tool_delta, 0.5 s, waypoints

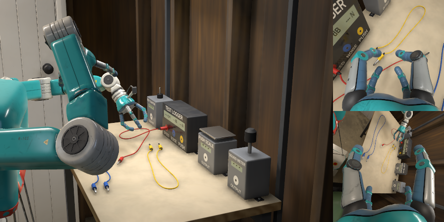R -212 236 1161, 10 62 78, 98 -18 2, 126, tips 0 -73 123, 72 0 123, 0 72 123, -72 0 123. L -114 524 1670, 55 69 -47, -9 -52 -85, 46, tips 0 30 123, 30 0 123, 0 -29 123, -30 0 123. Base. Camera 632, 0 27 96, 100 0 0

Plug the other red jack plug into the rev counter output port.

R500500500 L453551522466463548501t500500500i500500500m500500500r500500500 B500500500
